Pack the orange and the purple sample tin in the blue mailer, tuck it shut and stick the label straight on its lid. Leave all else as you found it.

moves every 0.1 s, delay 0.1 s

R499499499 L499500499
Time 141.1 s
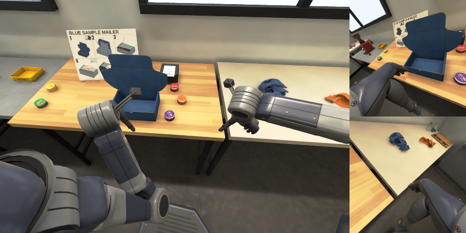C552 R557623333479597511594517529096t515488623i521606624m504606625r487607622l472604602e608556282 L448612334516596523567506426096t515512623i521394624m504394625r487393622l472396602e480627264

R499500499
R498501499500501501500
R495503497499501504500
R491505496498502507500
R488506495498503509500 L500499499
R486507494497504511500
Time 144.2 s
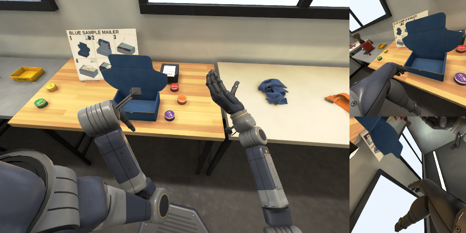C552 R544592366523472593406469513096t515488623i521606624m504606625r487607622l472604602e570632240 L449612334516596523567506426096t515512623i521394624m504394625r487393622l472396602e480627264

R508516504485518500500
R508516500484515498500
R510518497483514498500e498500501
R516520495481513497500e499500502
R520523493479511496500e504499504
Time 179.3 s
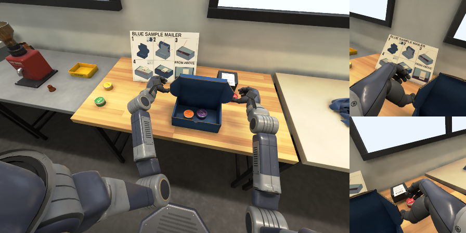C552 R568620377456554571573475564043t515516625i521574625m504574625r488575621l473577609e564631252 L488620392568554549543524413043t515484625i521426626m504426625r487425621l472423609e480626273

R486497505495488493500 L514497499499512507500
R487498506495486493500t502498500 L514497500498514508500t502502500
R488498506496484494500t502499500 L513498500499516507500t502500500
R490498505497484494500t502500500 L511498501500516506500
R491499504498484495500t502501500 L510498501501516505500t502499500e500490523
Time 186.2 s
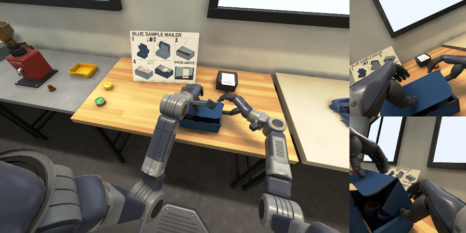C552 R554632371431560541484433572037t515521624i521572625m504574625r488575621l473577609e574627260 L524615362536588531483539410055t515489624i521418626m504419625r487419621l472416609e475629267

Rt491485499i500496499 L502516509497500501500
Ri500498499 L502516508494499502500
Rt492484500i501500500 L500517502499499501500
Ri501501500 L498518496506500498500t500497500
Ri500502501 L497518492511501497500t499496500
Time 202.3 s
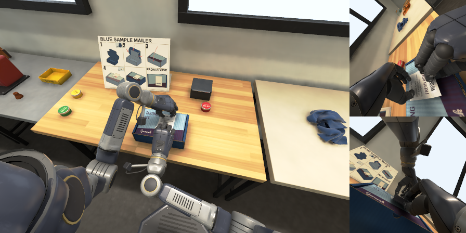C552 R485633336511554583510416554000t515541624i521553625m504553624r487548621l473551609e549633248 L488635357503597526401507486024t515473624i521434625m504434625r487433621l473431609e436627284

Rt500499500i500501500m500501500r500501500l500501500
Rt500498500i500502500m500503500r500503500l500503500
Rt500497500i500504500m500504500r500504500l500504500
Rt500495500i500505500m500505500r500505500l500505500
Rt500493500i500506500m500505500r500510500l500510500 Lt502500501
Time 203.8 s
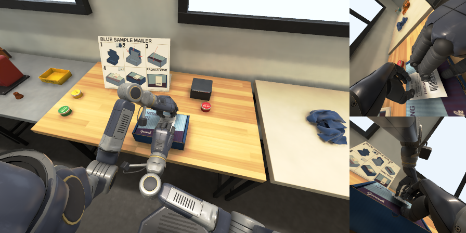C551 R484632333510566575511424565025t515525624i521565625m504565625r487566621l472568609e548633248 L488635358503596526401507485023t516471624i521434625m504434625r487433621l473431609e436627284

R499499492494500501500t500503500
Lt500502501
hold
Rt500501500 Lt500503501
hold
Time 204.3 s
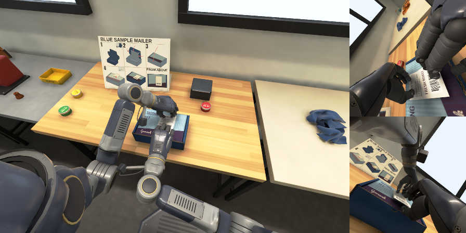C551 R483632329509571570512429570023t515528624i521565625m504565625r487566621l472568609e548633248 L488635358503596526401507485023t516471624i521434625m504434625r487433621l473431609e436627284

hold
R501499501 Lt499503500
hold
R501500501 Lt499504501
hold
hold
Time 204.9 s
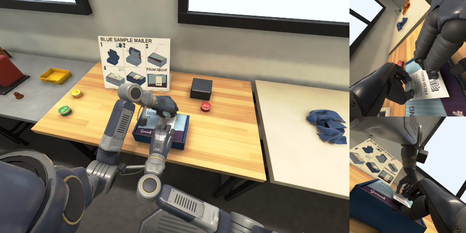C551 R484632330509571570512429570022t515528624i521565625m504565625r487566621l472568609e548633248 L488635358503596526401507485023t515472624i521434625m504434625r487433621l473431609e436627284

R500500500
R504498497 L500503499499501500500
R511493491 L500497496499502500500e496498501
R521487484500501500500 L500494489500502499500t500505501
R531481478500502500500 L497496481t500502500
R538478476499504500500t500491500i500509500m500509500r500509500l500509500 L497501480t501498499
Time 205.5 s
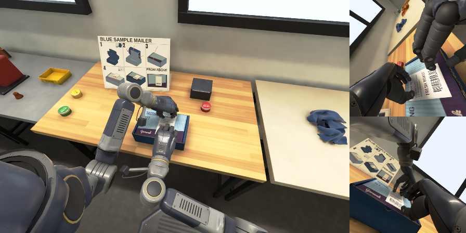C552 R490628324510571570513430570022t515528624i521565625m504565625r487566621l472568609e553635239 L488634354504597526401507487027t514476625i521434625m504434625r487433621l473431609e435628281

R543476480498507500500t500486500i500514500m500514500r500511500l500514500 L498506489
R544476487496509500500r500512500 L500508497
R543478493495511500500 L501506500t500499500
R537482496496511500500r500503500 L500502499
R527486497497508500500 L500496498
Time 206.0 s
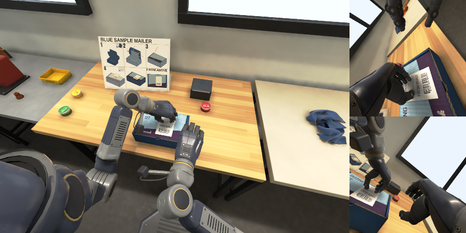C551 R511617318518575564522433571049t515515624i521579625m504579625r487579621l472581609e556635232 L487636351504596526401507487025t514473624i521434625m504434625r487433621l473431609e436630279

R516491498498505500500 L499494491
L497496481
L496502480
L498507488
L500508496
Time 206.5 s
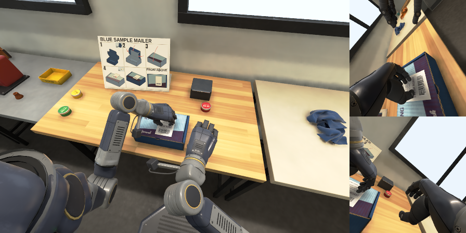C552 R519613317523577560528436571050t515514624i521579625m504579625r487580621l472582609e556635233 L486636344504597526401507487024t515473624i521434625m504434625r487433621l473431609e438632272

L500505499
L500502499
R501500500 L500496498
L499494491
L497496481
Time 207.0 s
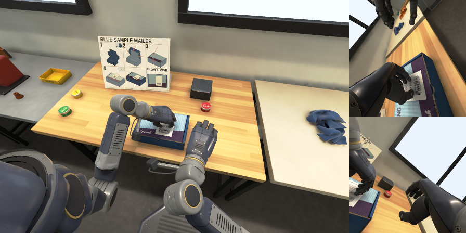C552 R519613317523577560528436571050t515514624i521579625m504579625r487580621l472582609e556635233 L486636343503597526401507487024t514472624i521434625m504434625r487433621l473431609e438632272

L496502480
L498507488
L500507496
L500505500
L500500501
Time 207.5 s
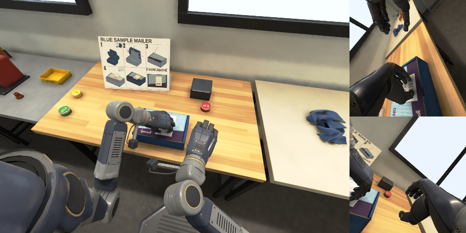C552 R519613317523577560528436571050t515514624i521579625m504579625r487580621l472582609e556635233 L485636337504596526401507487024t514472624i521434625m504434625r487433621l473431609e440634265

L500490501
L492478500500499499500t501511500i500491500m500491500r500491500l500491500
L478471498501495498500t500514500i500487500m500487500r500489500l500487500
L465471497503491496500t500511500r500489500
L456474497503489495500
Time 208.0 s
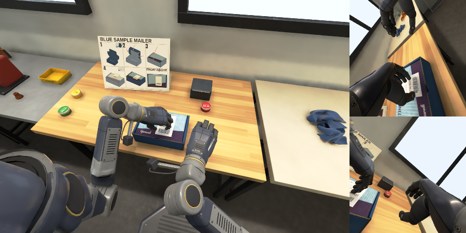C552 R519613317523577560528436571050t515514624i521579625m504579625r487580621l472582609e556635232 L478627336504596527402509483044t515483624i521424625m504424625r487424622l473421609e438632268

L453478497503489495500
L454481497502489496500
L462484498502491497500
L473488498502493498500
L484493499501496499500
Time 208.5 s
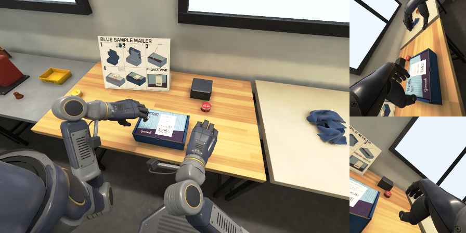C552 R519613317523577560528436571050t515514624i521579625m504579625r487580621l472582609e556635232 L457617335507594533408518466050t515486624i521421625m504421625r487420622l473418609e435632267

L494496499
hold
L501500499
hold
hold
hold
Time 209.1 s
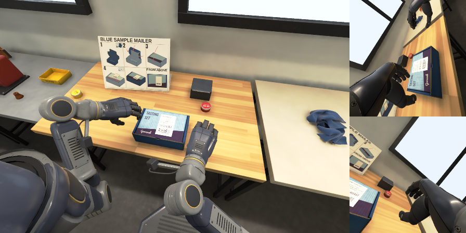C552 R519613317523577560528436571050t515514624i521579625m504579625r487580621l472582609e556635232 L453615335506594534409519463050t515486624i521421625m504421625r487420622l473418609e434632268

R500499498
hold
hold
R501500498
hold
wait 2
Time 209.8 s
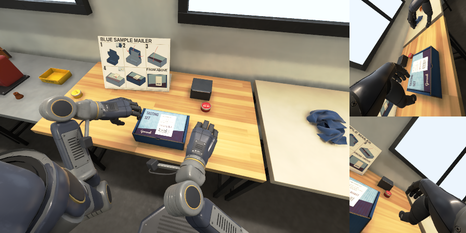C552 R519613316523577560528436571050t515514624i521579625m504579625r487580621l472582609e556635232 L453615335506594534409519463050t515486624i521421625m504421625r487420622l473418609e434632268

hold
hold
hold
hold
hold
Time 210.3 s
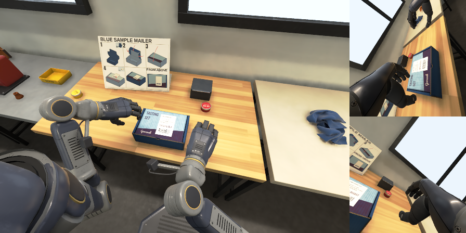C552 R519613316523577560528436571050t515514624i521579625m504579625r487580621l472582609e556635232 L453615335506594534409519463050t515486624i521421625m504421625r487420622l473418609e434632268

hold
hold
hold
hold
hold
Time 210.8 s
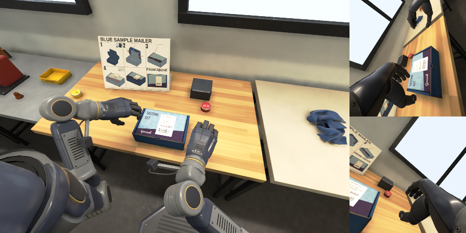C552 R519613316523577560528436571050t515514624i521579625m504579625r487580621l472582609e556635232 L453615335506594534409519463050t515486624i521421625m504421625r487420622l473418609e434632268

done
